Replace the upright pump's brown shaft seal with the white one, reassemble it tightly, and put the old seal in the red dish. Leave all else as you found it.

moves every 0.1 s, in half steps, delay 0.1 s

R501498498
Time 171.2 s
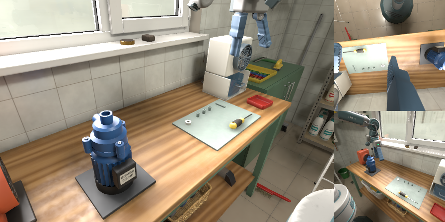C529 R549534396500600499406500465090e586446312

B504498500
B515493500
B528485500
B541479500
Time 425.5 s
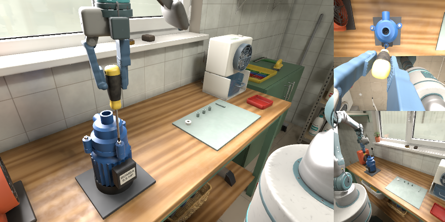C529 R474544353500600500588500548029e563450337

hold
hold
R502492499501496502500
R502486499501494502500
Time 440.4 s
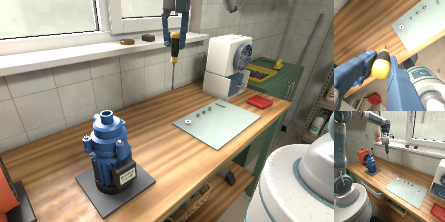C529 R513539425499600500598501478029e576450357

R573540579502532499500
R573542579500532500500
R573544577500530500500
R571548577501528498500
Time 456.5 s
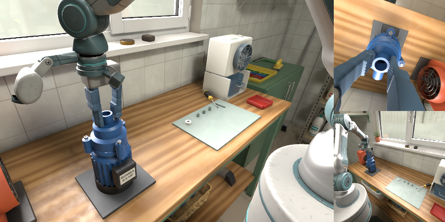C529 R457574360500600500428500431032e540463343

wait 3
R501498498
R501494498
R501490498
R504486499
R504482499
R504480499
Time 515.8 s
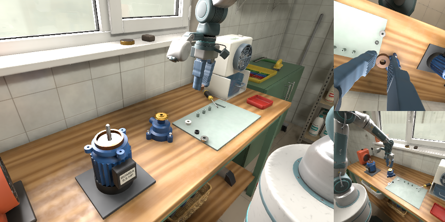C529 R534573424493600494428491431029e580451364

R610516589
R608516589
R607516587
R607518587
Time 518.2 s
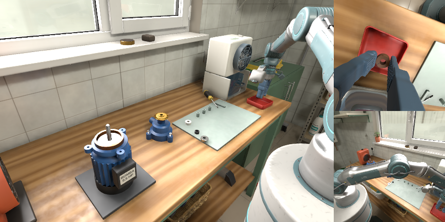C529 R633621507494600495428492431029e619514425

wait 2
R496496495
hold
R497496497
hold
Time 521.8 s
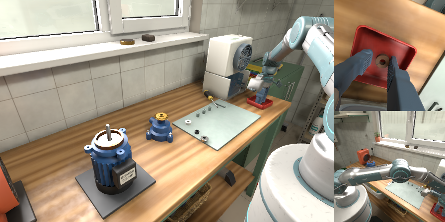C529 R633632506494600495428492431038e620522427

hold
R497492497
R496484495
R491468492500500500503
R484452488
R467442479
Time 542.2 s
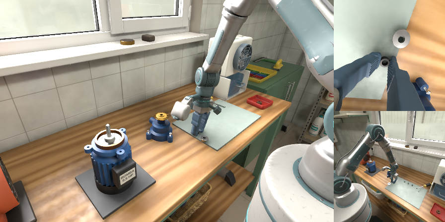C529 R533630428491599491428487432020e561480398

R501470498
R499450496499500502500
R495428489
R487410485
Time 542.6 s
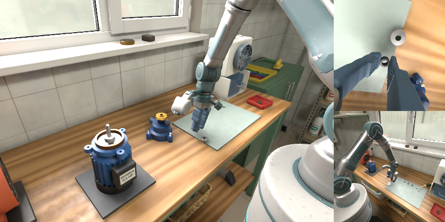C529 R533624428490599491428486432020e562477395

R476400476498500501500
R468400468
R457404459
R450410452
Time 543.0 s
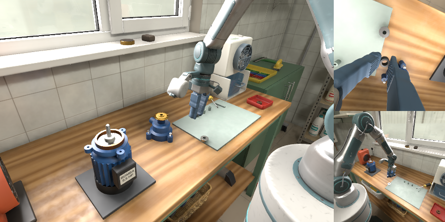C529 R527604423489599490428486432020e566465383

R442416446
R439422443
R434430438
R431438435
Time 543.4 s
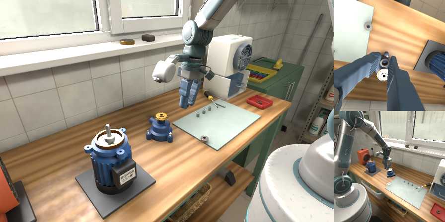C529 R515587412490599490428486432020e567457368

R426446432
R425452428
R422460427
R420464426
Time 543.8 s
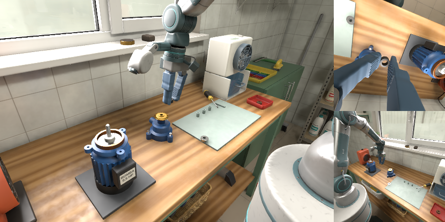C529 R497575396490599490428486432020e564453356

R417470424
R419476424
R417484424
R417490422
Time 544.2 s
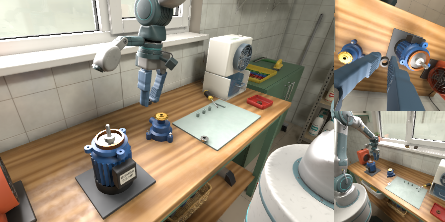C529 R482571382490599490428486432020e560454352

R417492422
R420494426
R431500437
R446510451
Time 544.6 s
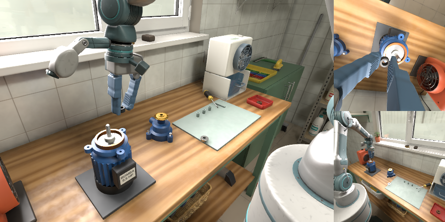C529 R463570366491599490428487432020e549458346

R468516468
R484520482499500504500
R496518493
R501512498
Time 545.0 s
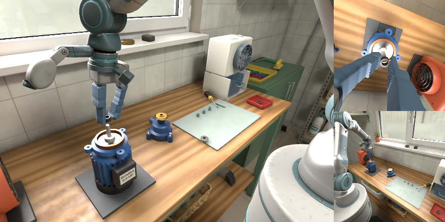C529 R458574361489599490428485432020e545460345

R502504499
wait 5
R504496499
hold
hold
R504498499
R502502501
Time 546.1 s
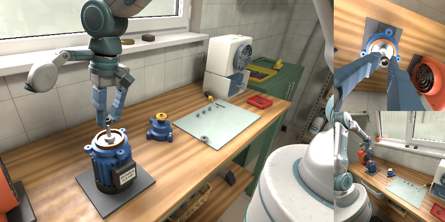C529 R458575361489599490428485432020e544461346

R502506501
R502510499
R504510499
R504508499
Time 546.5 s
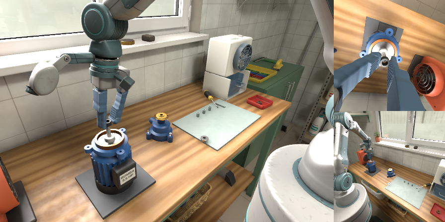C529 R458577361489599490428485432020e544461346

R504508499
R504508499
R504508499
R504508499
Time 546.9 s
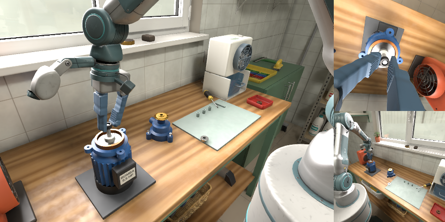C529 R458579361489599490428485432020e543462346

R504508499
R504508499
R504508499
R504510499
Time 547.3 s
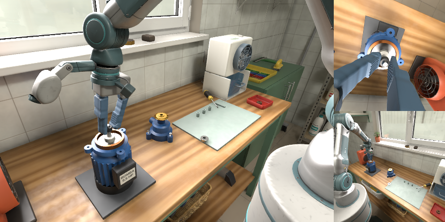C529 R458581361489599490428485432020e542463347

R504508499
R504508499
R504508499
R504508499
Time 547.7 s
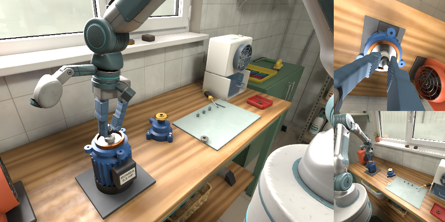C529 R458584361489599490428485432020e541464347

R504508499
R504510499
hold
R504502499
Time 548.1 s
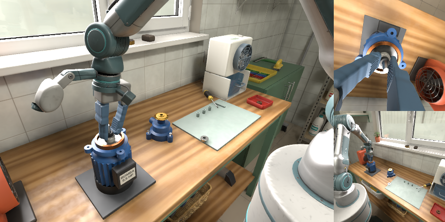C529 R458586361489599490428485432020e540464347

hold
hold
R504496499
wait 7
R504496499500500500510
R504496499500500500509
hold
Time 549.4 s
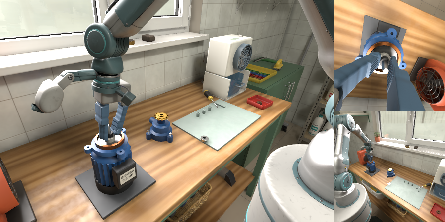C529 R458586361489599490428485432020e540465347

hold
hold
hold
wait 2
R502494499500500500515
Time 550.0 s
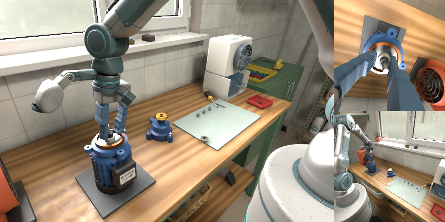C529 R458586361489599490428485432029e540465347

R502488499502500499500
R502472499505500496500
R504456499508500493500
R511442503509500489500
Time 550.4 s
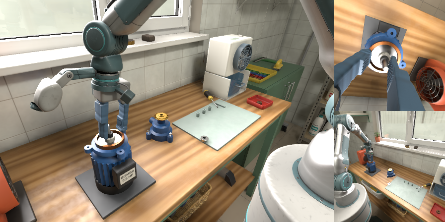C529 R458583362491599492428488432044e541463346

R522440512511500486500
R543450527509500489500
R561466538508500493500
R582484551
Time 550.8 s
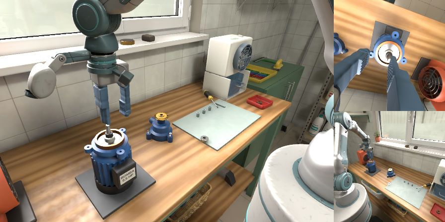C529 R462573364498600498428497431044e544461345

R592496558501500498500
R597504561
R595508562
R595514560
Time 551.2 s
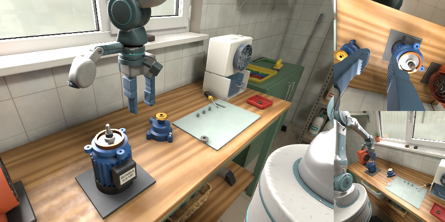C529 R482572378499600500428499431044e558454348

R595518560
R595524560
R595528560
R592536558
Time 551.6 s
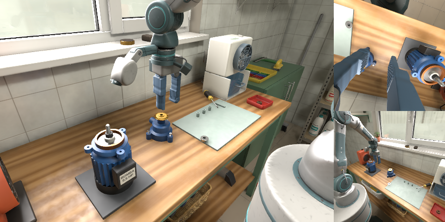C529 R499576389499600499428499431044e564452351

R588542558
R585552554
R580558552
R577568548
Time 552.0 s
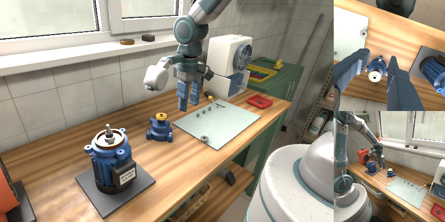C529 R517585401499600499428499431044e568452357

R572574546
R562582540
R551586533
R538586524
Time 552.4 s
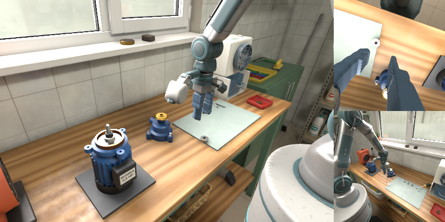C529 R532600410499600499427499431044e567457369

R528578517
R515558508
R507536502
R504514499
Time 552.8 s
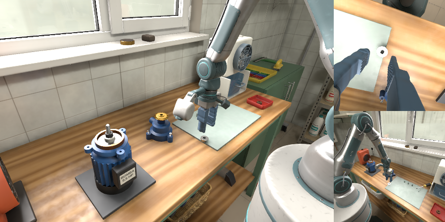C529 R537616414500600499427499431044e562465381

R504504499
R502498499
hold
hold
hold
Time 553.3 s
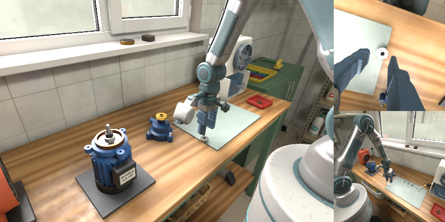C529 R538618414500600500427500431044e561467383

hold
R499498498
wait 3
R504504499
R504512499
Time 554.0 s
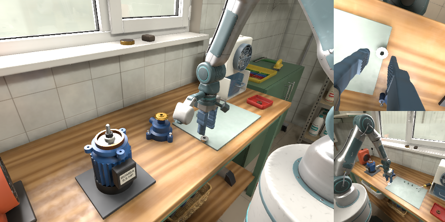C529 R537619414500600500427500431044e561467383

R506524498
R504534499
R504540499
R504538501
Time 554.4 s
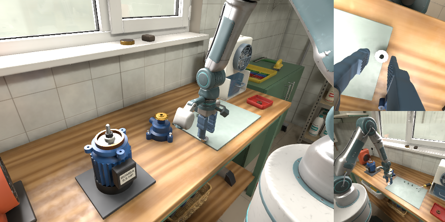C529 R538625414500600500427500431044e559470386

R504530501
R502520499
R502510499
R502504499
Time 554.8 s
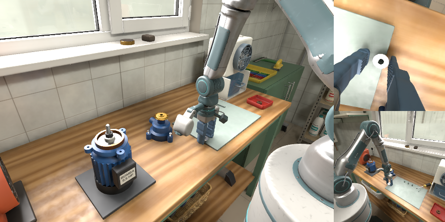C529 R538631415500600500427500431044e557475390

hold
hold
hold
R501498498500500500460
R501498498500500500460
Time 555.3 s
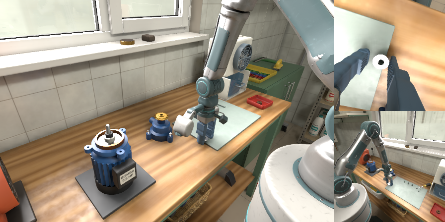C529 R538631415500600500427500431044e556476391

R501498498500500500460
R504498499500500500490
R504498499500500500490
R502498499500500500490
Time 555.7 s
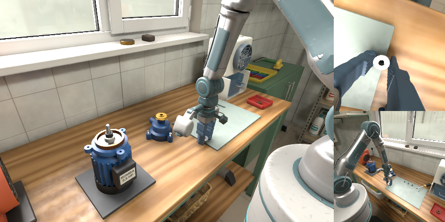C529 R539631415500600500427500431031e556476391

hold
hold
hold
hold
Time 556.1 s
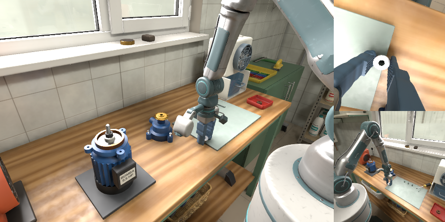C529 R538631415500600500427500431031e556476391

hold
R501494498
R501486498
R501470498
R501452498
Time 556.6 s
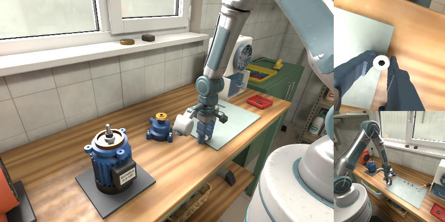C529 R538630415500600500427500431031e557475390

R496432495
R489414491
R478404482
R467400474
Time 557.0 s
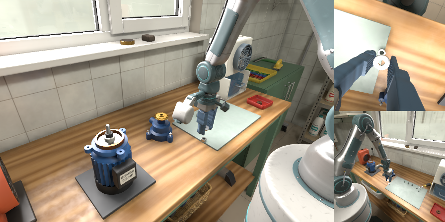C529 R537615413500600500427500431031e561466382

R457404469
R450410465
R440418459
R435422455
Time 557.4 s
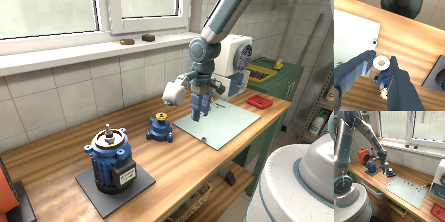C529 R527596407500600500427500431031e567456366

R429430450
R426436449
R422444448
R419450445
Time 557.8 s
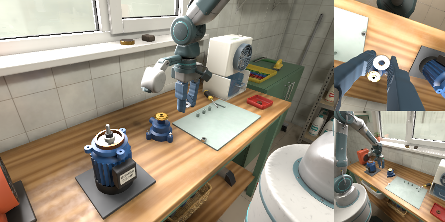C529 R512582397501600500427501431031e567452355

R416458441
R415464439
R413470438
R411474439
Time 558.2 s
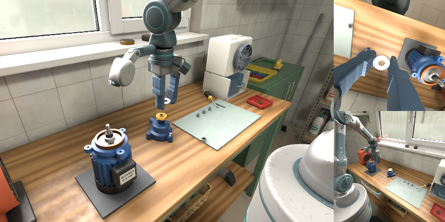C529 R494574385501600500427501431031e563452350

R411482439
R411486439
R410490437
R411492439
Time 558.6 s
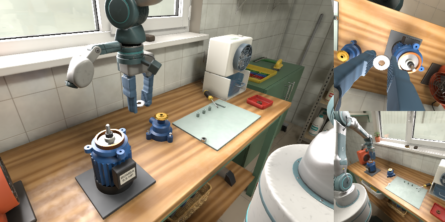C529 R473570371501600500427501431031e551457346

R422498446
R435506457
R457516469
R475524480
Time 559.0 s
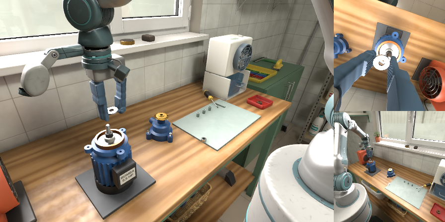C529 R458572361501600500428501431031e541463343

R491528492
R499526496
R504520499
R504510499
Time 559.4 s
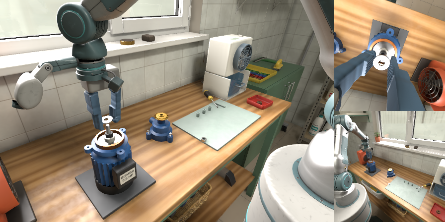C529 R457578360501600500428500431031e538465343

R502502499
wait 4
R504498499
R506498498
hold
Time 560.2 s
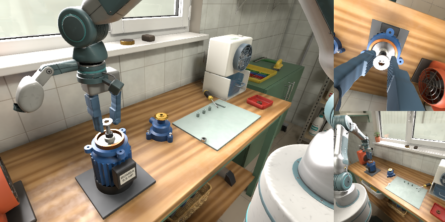C529 R457578360500600500428500431031e538465343

hold
hold
hold
R504502499
R504506499
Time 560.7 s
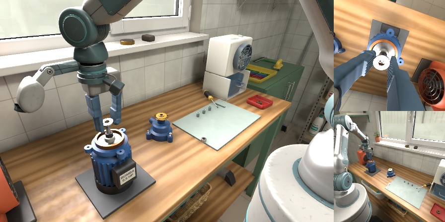C529 R457578360500600500428500431031e538465343

R504508499
R504506499
R504508499
R504508499
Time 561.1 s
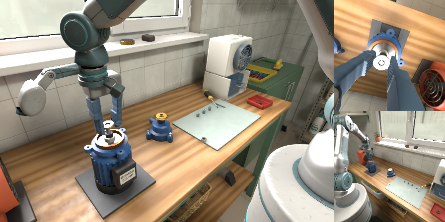C529 R457581360500600500428500431031e537466344

R504508499
R506510498
R506508498
R505508496
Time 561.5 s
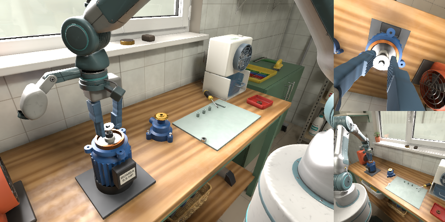C529 R457583361500600500428500431031e536466344

R505508496
R503508497
R503508497
R503508497
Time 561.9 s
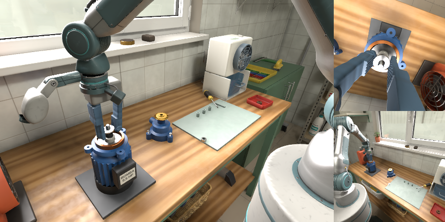C529 R457585361500600500428500431031e536467344

R503508497
R503506497
hold
hold
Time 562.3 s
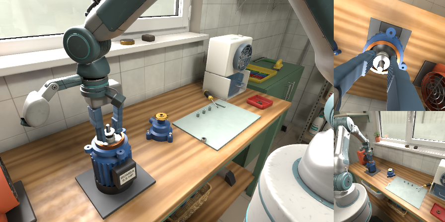C529 R457587361500600500428500431031e535468344

R506498498501500502511
hold
R505498496500500500500
hold
R502498499
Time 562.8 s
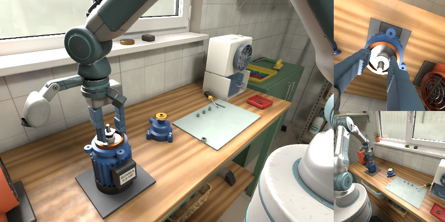C529 R458587360500600500428500431042e535467344

hold
hold
hold
R502492499500500500530
R502486499
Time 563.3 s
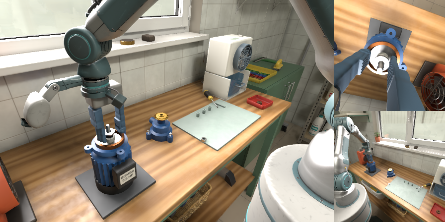C529 R458587360500600500428500431042e535468344

R501470498
R501454498
R506440507
R514436519
